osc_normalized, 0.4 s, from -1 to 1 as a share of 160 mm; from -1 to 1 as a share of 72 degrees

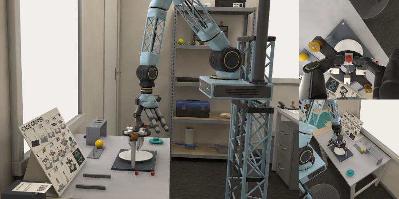R 484 167 164, 1 0 -100, -65 76 0, 22, tips 0 -24 158, 30 123 158, 0 21 160, -30 124 157. Base. Camera 515 1873 574, -3 -99 -15, -100 2 3

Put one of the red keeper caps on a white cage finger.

[0.000, 0.000, 0.000, 0.000, 0.000, 0.000, 0.89, 0.000, 0.032, 0.002, 0.000, 0.000, 0.000, 0.000, -0.040, 0.001, 0.000, 0.000, 0.000, 0.000, 0.000, 0.000]
